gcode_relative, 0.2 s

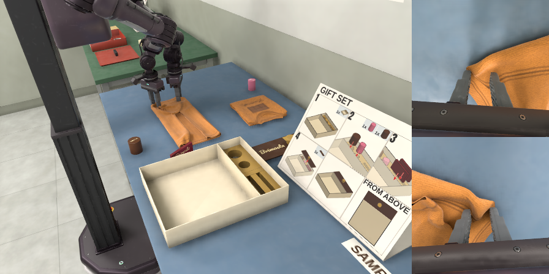R 276 141 16, 0 0 -100, -47 88 0, 28. L 392 146 16, 0 0 -100, -43 -90 0, 28. Base. Camera 24 -1277 706, 27 80 -54, 92 -37 -9

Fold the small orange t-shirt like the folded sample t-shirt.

T1 G91 G1 X0.2 Y0.1 Z0.0 A-0.1 B0.0 C-0.2 S28.0
T2 G91 G1 X0.3 Y0.2 Z0.4 A0.0 B-0.1 C0.2 S28.0
